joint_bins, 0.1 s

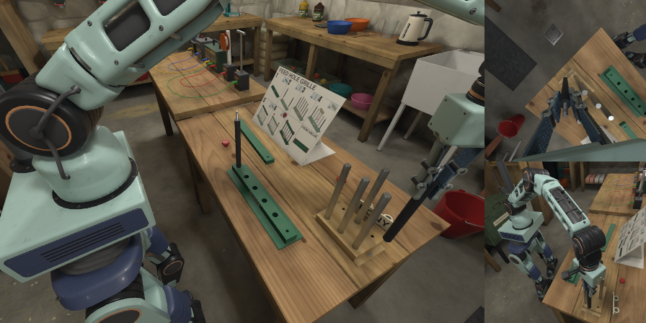R joints 19 54 -26 58 22 73 -99, 580 -338 294, 0 0 -100, -83 55 0, 19. Torso joints 444. Base. Camera 124 -415 621, 37 66 -65, 86 -50 -1

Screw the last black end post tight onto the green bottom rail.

127 115 128 149 125 121 102 0 128 128 128 128
